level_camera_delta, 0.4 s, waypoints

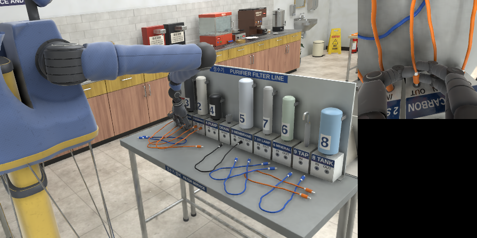R -33 752 1805, 12 95 28, -56 -17 81, 2, tips 0 -16 158, 15 4 160, -15 13 160. Camera 788, -3 36 93, 100 8 0

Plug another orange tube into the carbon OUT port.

R507502507500501499498t500508496i500493496m500493497
